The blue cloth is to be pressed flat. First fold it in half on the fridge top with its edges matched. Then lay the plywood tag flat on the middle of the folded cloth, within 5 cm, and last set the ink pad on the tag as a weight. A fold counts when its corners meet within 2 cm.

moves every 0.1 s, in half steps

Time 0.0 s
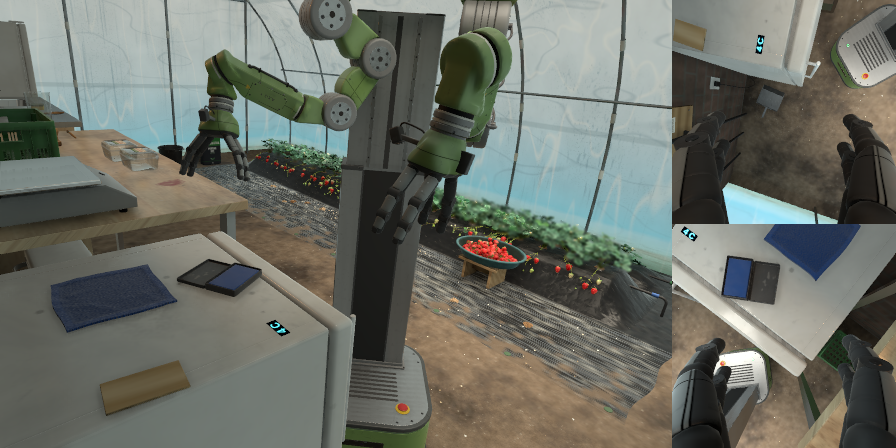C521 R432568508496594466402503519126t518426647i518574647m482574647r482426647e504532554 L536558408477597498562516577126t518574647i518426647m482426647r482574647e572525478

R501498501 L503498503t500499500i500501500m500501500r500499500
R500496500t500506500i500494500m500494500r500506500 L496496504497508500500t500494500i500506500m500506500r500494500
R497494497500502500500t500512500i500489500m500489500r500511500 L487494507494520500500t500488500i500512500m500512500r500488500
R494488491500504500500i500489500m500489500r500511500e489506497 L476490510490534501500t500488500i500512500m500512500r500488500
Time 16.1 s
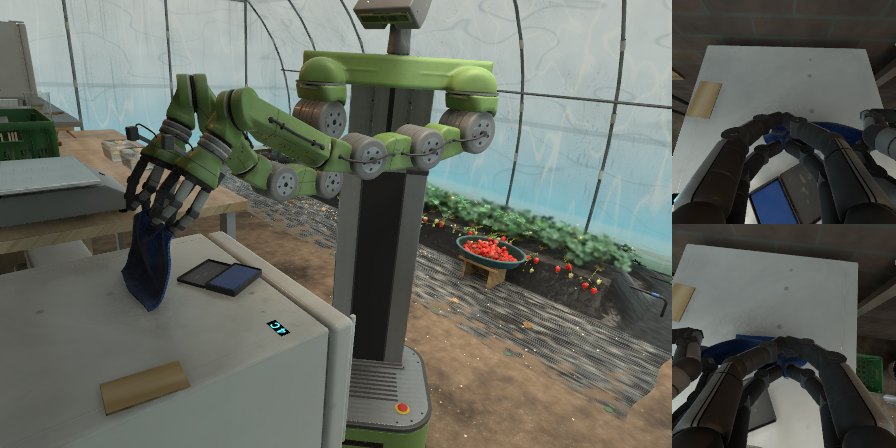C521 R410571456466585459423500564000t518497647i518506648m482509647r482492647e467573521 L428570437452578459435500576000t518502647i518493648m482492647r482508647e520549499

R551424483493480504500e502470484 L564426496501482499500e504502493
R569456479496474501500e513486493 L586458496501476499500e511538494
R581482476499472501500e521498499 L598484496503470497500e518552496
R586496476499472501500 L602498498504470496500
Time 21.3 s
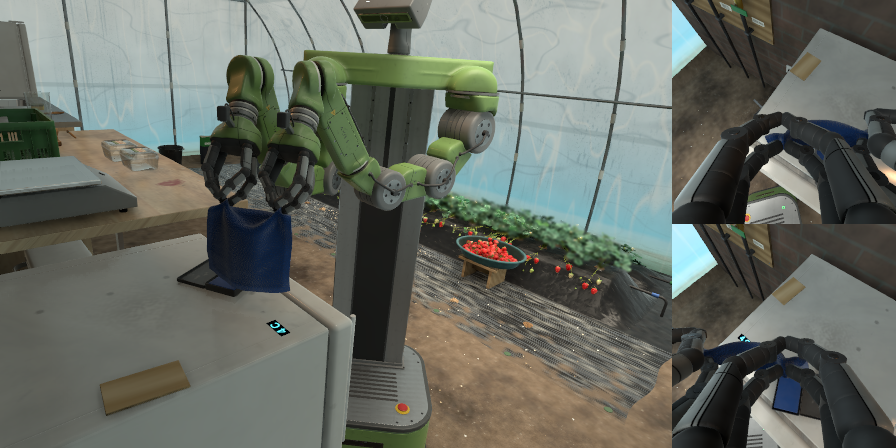C521 R454560441491580441401501515000t518497647i518506648m482508646r482492647e479573518 L480560433481580443405500533000t518502647i518493648m482492647r482508646e533568499

hold
hold
hold
hold
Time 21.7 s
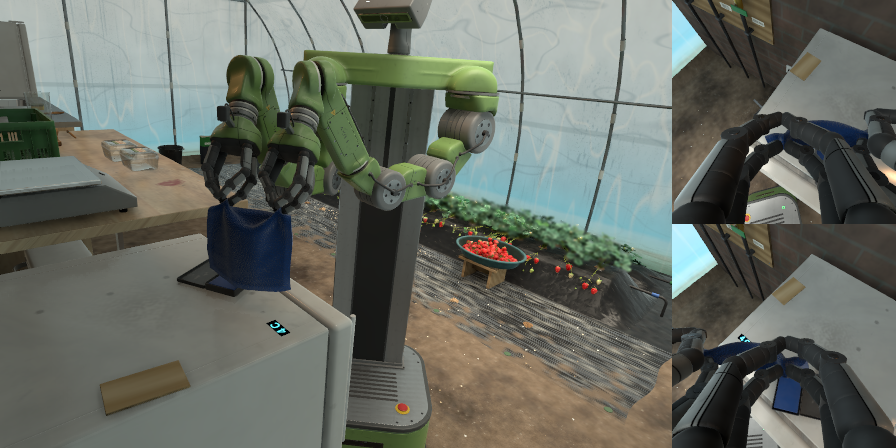C521 R454560441491580441401501515000t518497647i518506648m482508646r482492647e479573518 L480560433481580443405500533000t518502647i518493648m482492647r482508646e533568499

hold
hold
hold
hold
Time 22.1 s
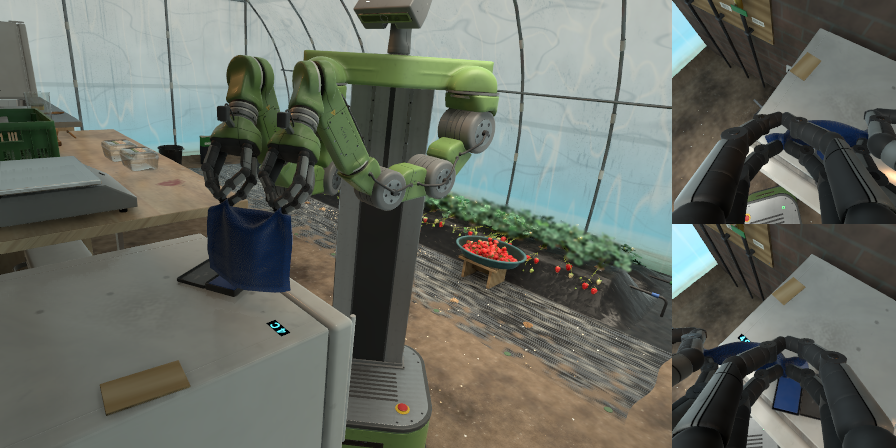C521 R454560441491580441401501515000t518497647i518506648m482508646r482492647e479573518 L480560433481580443405500533000t518502647i518493648m482492647r482508646e533568499

hold
hold
hold
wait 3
R499516487 L499516487
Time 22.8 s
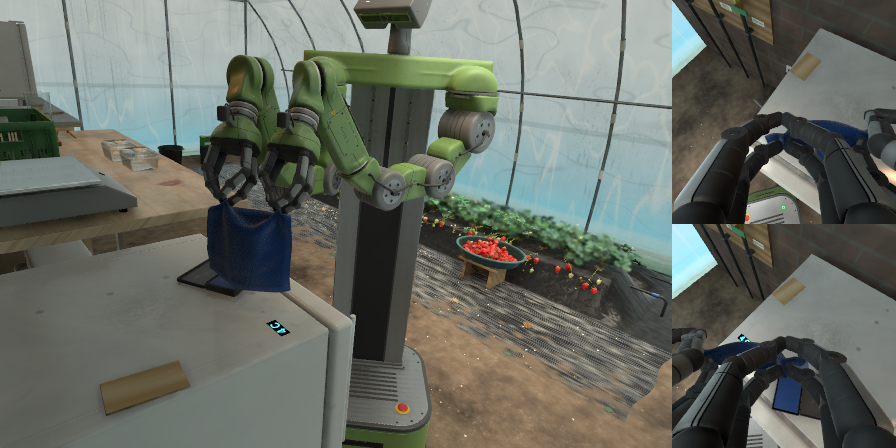C521 R454560441491580441401501515000t518497647i518506648m482508646r482492647e479573518 L480560433481580443405500533000t518502647i518493648m482492647r482508646e533568499

R493536470503500500500 L493536470
R486552452510500499500 L488552453503500500500
R483558441517500497500 L483558443
R481558432518500499500e488488456 L481558438503500500500
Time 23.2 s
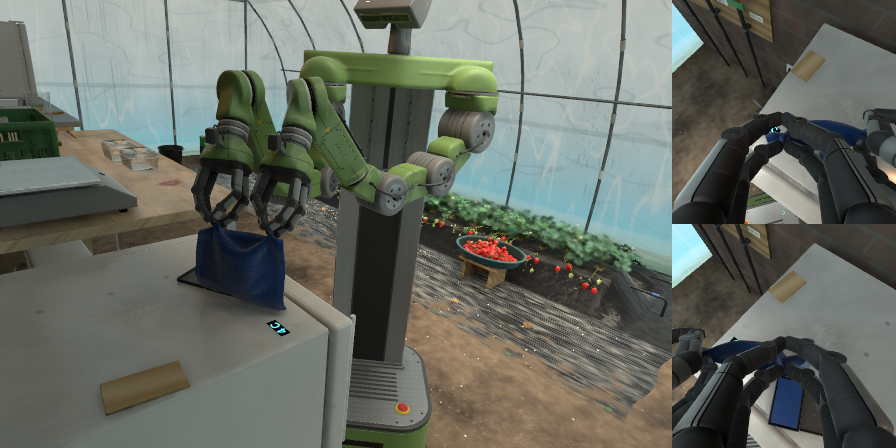C521 R451570431492584446401501515000t518497647i518506648m482508646r482492647e477575511 L477570424481581444405500532000t518502647i518493648m482492647r482508646e534570495

R479552431516500499500e489482455 L479554433
R479548431513500499500 L479548433501500501500
R479546431510500499500 L479548433
R479546433508500500500 L481546435
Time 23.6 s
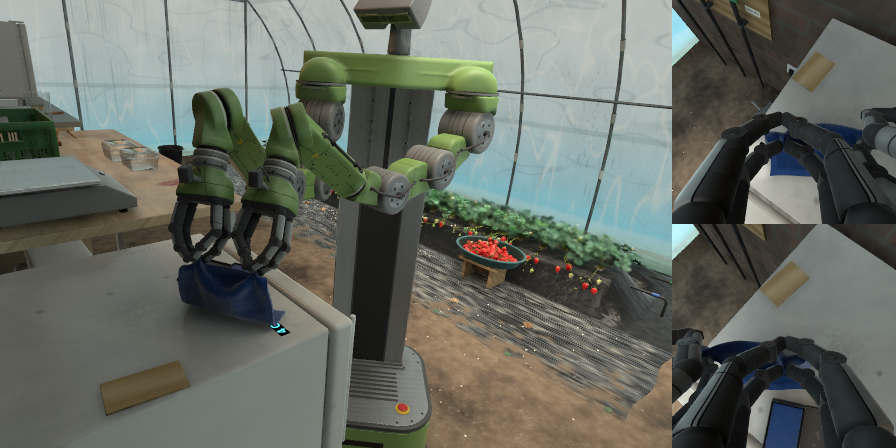C521 R447582416494590456401501515000t518497647i518506648m482508646r482492647e474571501 L472582410482582446405500532000t518502647i518493648m482492647r482508646e534566489

R481548440506500500500 L483548441
R485548450506500500500 L486546452500500500500
R490544465504500501500 L490544467503500500500
R500530497503500500500 L501530499506500500500
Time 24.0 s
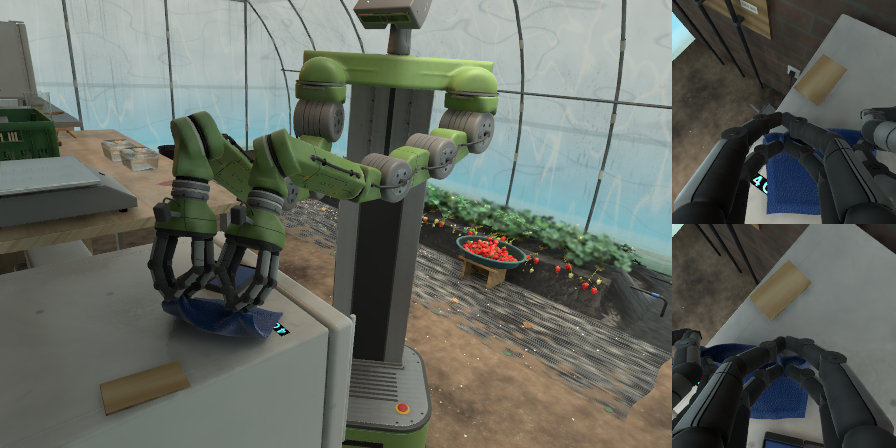C521 R443592405494592462401500515000t518497647i518506648m482508646r482492647e472571493 L468592399483583447405500532000t518502647i518493648m482492647r482508646e533557485

R511516526 L511514526507502499500
R511504528500500500500 L511502528
hold
hold
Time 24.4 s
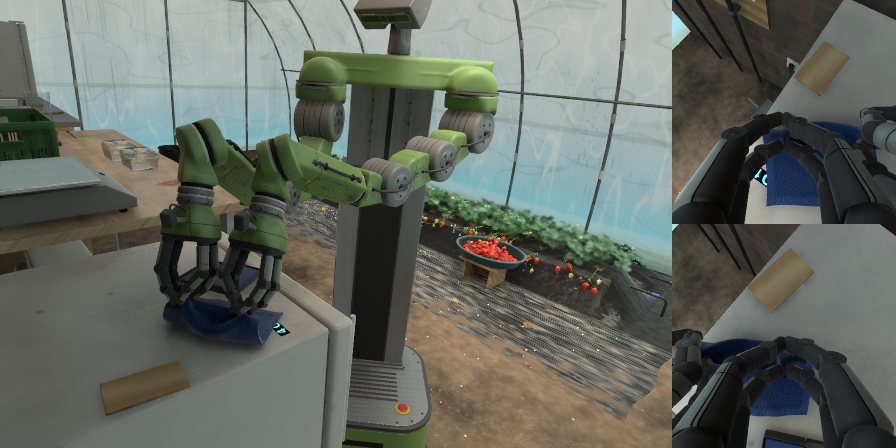C521 R444594409495592462401501515000t518497647i518506648m482508646r482492647e473573496 L469594402483585450405500533000t518502647i518493648m482492647r482508646e534561486

hold
hold
L503498503
hold
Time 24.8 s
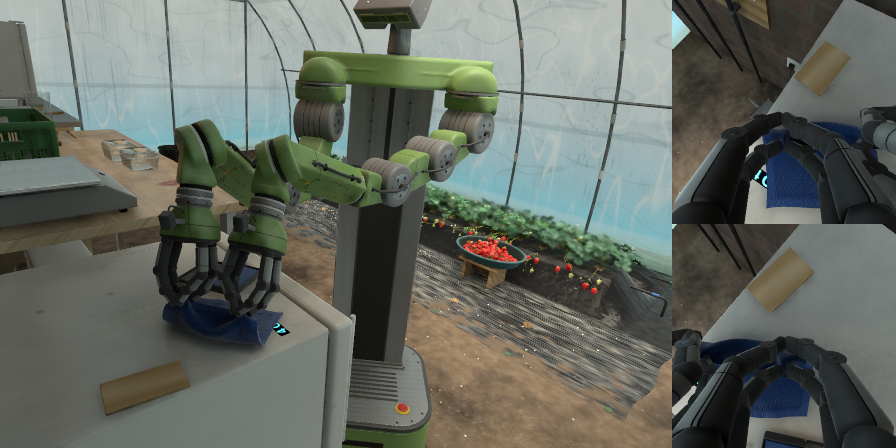C521 R444595408495593463401501515000t518497647i518506648m482508646r482492647e473573495 L469595402483585450405500533000t518502647i518493648m482492647r482508646e534561486

L501496504
hold
L501498501
hold
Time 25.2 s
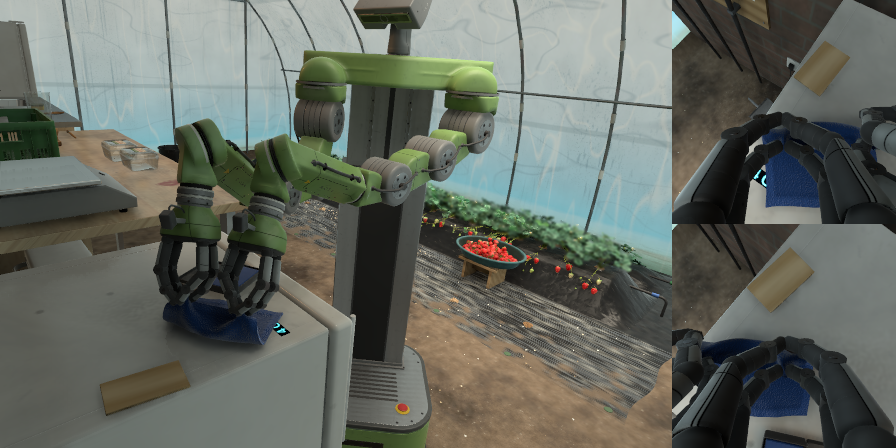C521 R444595409495593462401501515000t518497647i518506648m482508646r482492647e473573495 L469595402483585450405500533000t518502647i518493648m482492647r482508646e534561486

hold
hold
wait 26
R506502517501498501500 L507502518500496500500
R508506531501496501500 L510506535
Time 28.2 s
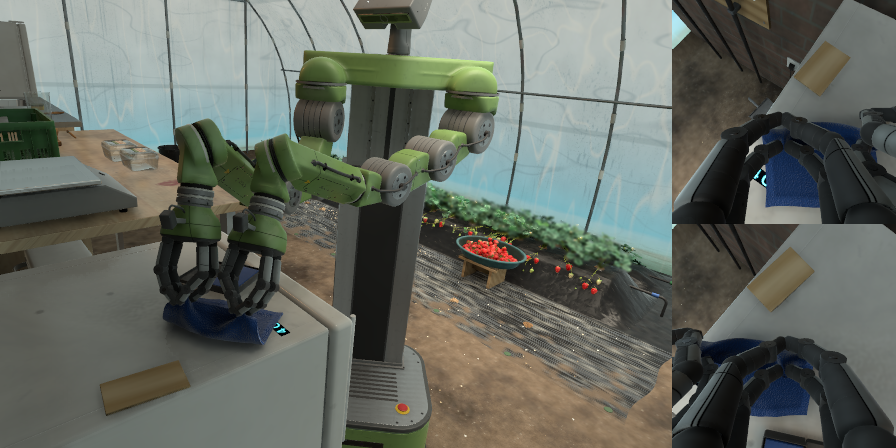C521 R444595409495593463401500515000t518497647i518506648m482508646r482492647e473574496 L469595403483585450405500532000t518502647i518493648m482492647r482508646e534562486

R508508540500494500500e503526523 L511508545501494499500e501528513
R507506541499492499500 L511506545503494500500e501532521
R507508541500494500500 L510508547503494500500e500534520
R510512541501494501500 L511514548501492499500e500538523
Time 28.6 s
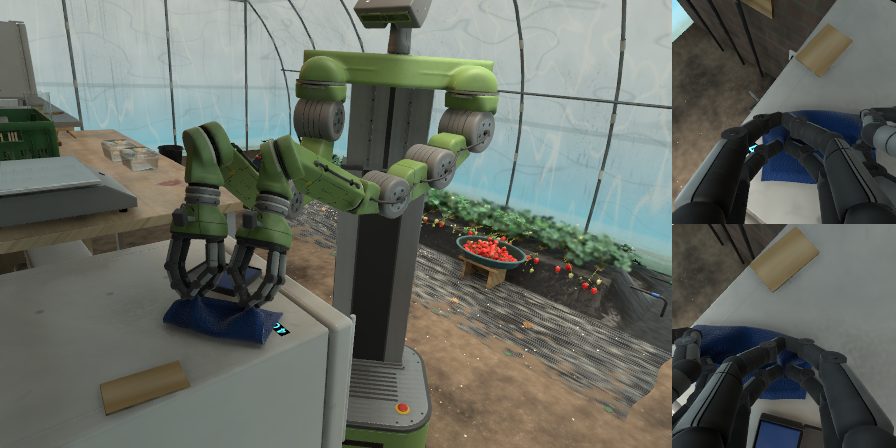C521 R445597418496592462401500510000t518497647i518506648m482508646r482492647e474579502 L471597412485586451404500528000t518502647i518493648m482492647r482508646e535571491

R510506538500494500500 L510506544501492499500e500526523
R508508540501494499500 L510510547504494499500r500464476e500524520
R508508537501494499500 L510508541503494500500
R508506531500494500500 L508508537501494499500
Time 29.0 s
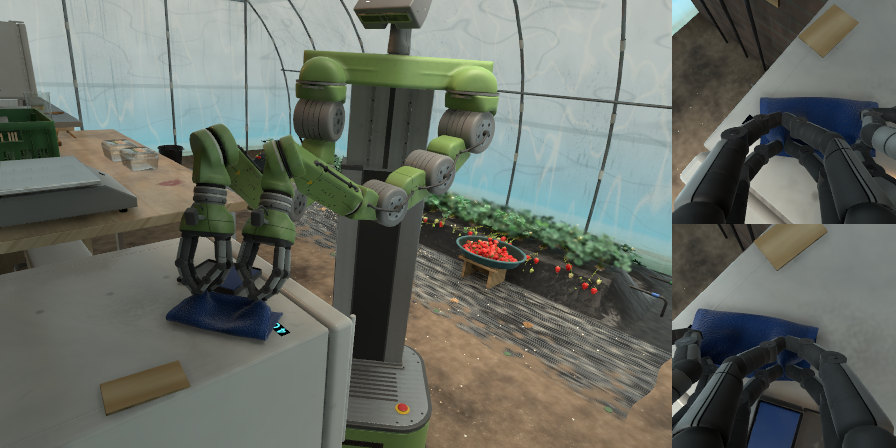C521 R447599426498592462400500506000t518497647i518506648m482508646r482492647e475583509 L473599421488586451403500523000t518502647i518493648m482492647r482508646e535577496

R506502520 L506504523
hold
R501500501 L503498500
hold
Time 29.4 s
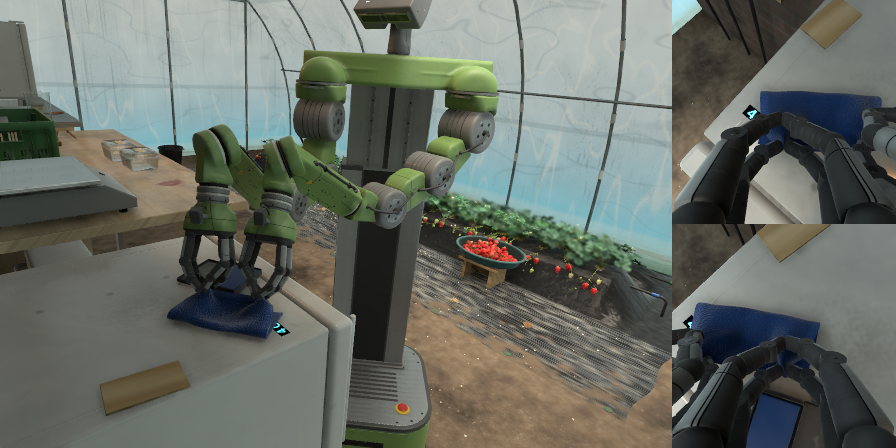C521 R448600428498592462400500505000t518497647i518506648m482508646r482492647e476584510 L473600424489587451402500522000t518502647i518493648m482492647r482508646e535579497

hold
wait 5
Rm500465477r500536476
Rt500517489i500470481m500474484r500526483 Lt500483488i500530481m500527483r500473484
Rt500496497i500496494m500496496r500504495 Lt500504497i500505494m500504495r500496496
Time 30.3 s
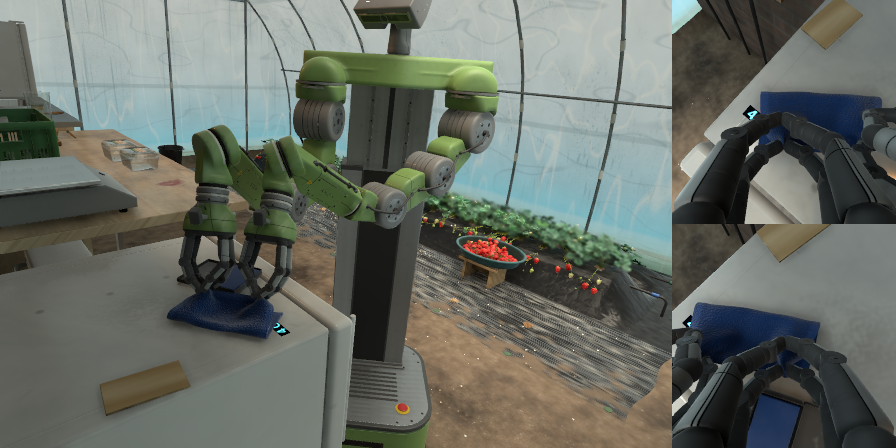C521 R447600428498593462400500505000t518497647i518506648m482508646r482492647e476584510 L473600424490587451402500522000t518502647i518493648m482492647r482508646e535579497

Rt500480500i500516499m500515500r500485500 Lt500516499i500484498m500485499r500515500
Ri500521499m500519501r500482500 Lt500520500i500480499m500481499r500519500
Rt500483501m500521501r500480501 Lt500518501m500480500r500522501
Rt500487501m500510501r500490501 Lt500515501m500490501r500511501
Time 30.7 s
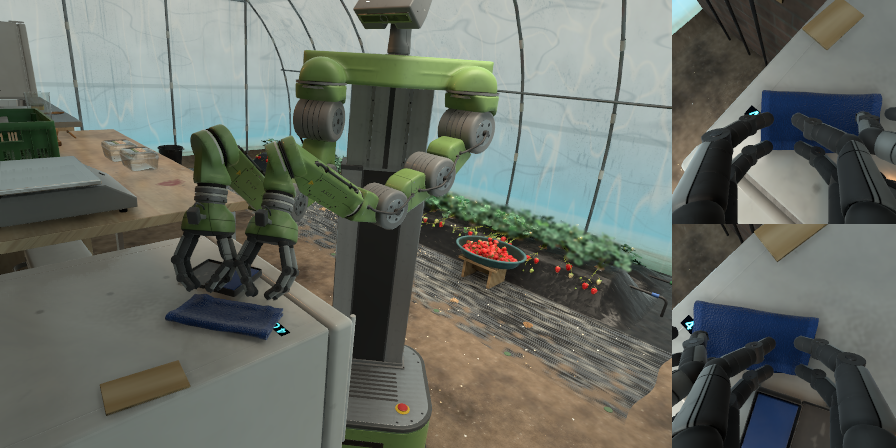C521 R447600428498593462400500505020t518484646i518519646m482521646r482479646e475583510 L474600424489587451402500522019t518515646i518481646m482479646r482520646e536579497

Rt500487500m500503500r500497500 Lt500513501m500497501r500503501
Rt500487500m500499500r500501500 Lt500513501m500501501
Rt500487500 Lt500513500
Rt500487500 Lt500512500r500499500
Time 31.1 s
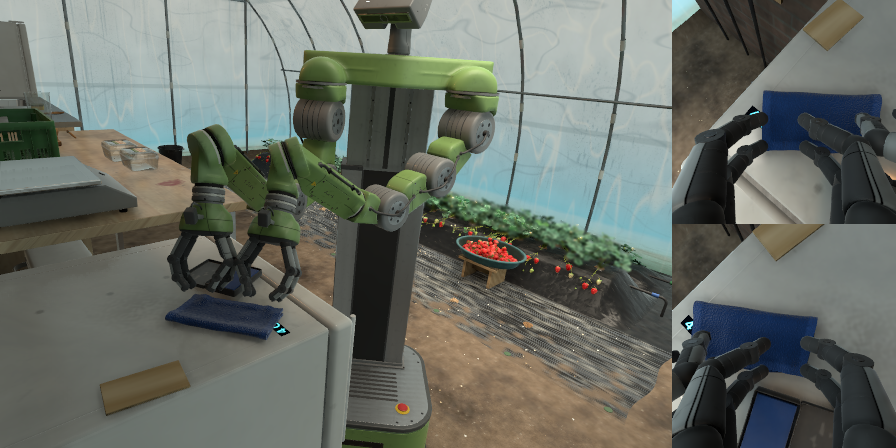C521 R446600428500593462400502506033t518478646i518526646m482527646r482473646e475583510 L475600423488586451402498522033t518523646i518474646m482473647r482527647e537580497

Lt500512500
R513496499t500488500 L493496507
R511496500t500488501 L494496506
R511496500 L496498507t500510500
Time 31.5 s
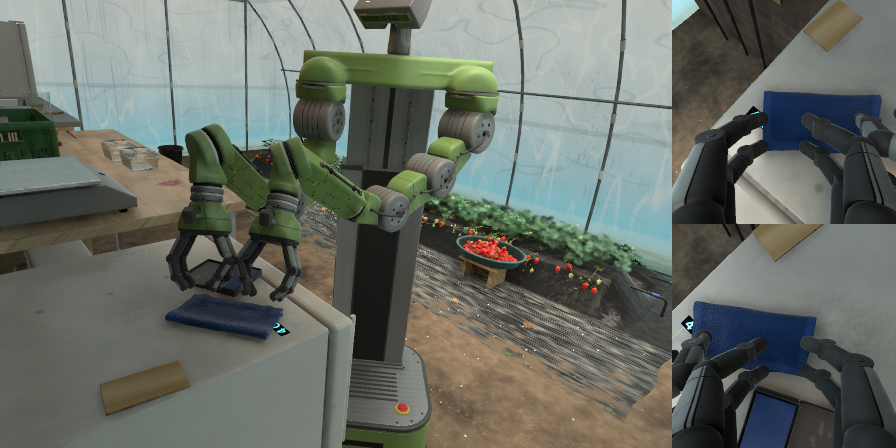C521 R446600428501593462400503505037t518473646i518526646m482527646r482474646e474583510 L475600423487586451402498522037t518527647i518474646m482474647r482527647e537581497

R508498500 L497498506
R506496500500498506500t500493500 L499496504
R501484501 L503484503t500506500
R496470504t500497500 L510470501t500504500
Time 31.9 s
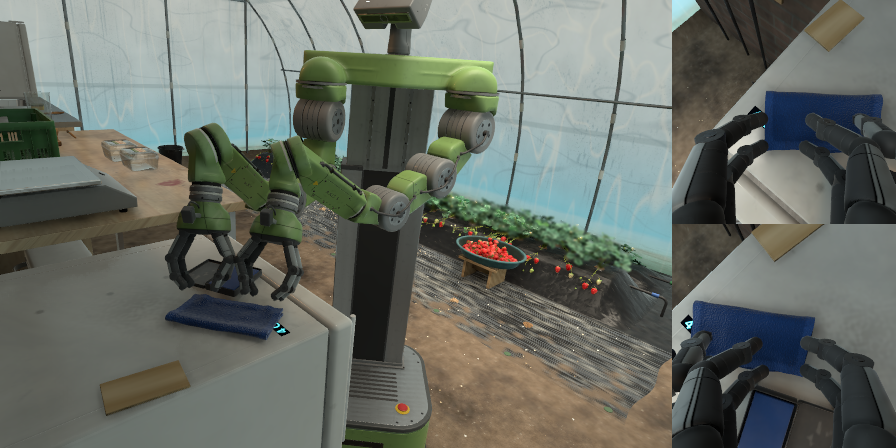C521 R445599428501593462400502505043t518468647i518526646m482527646r482474646e474582510 L476599423488586451402499522042t518532647i518474646m482474647r482527647e537580497

R489460506t500499500 L516460502t500501500
R484456507t500504500 L521456499t500496500
R484458507t500507500 L520460497t500493500
R486466506 L517466497t500493500
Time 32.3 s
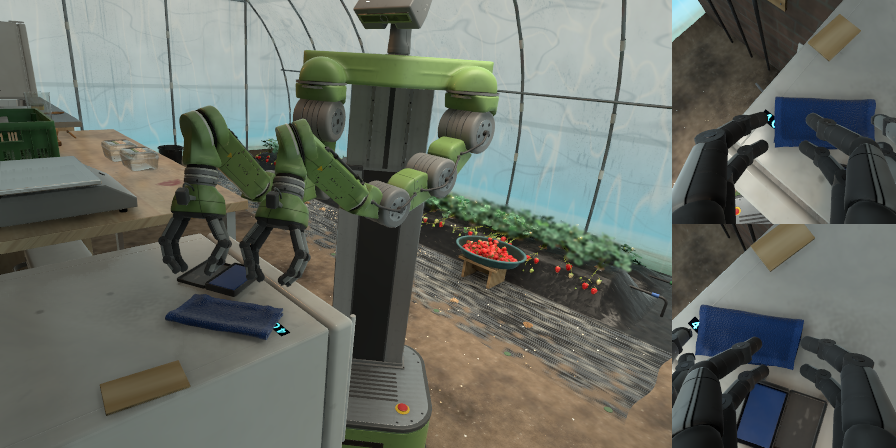C521 R442591429499593462400501504041t518469647i518526646m482527646r482474646e472577509 L479590423489587451402500522040t518530647i518474646m482474647r482526647e537577495

R491480503t500505499 L511480500
hold
Rt500501500
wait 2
Rt500494502i500505502m500505502r500495502
